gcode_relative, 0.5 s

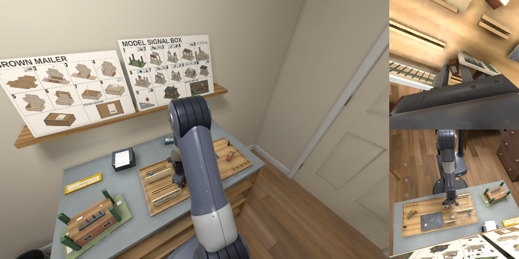R 434 -53 26, 0 0 -100, 61 -79 0, 29. Base. Camera 16 110 755, 68 -39 -62, -50 -87 0

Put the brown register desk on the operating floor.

G91 G1 X-0.2 Y-0.6 Z0.1 A0.2 B-0.1 C0.1 S20.6
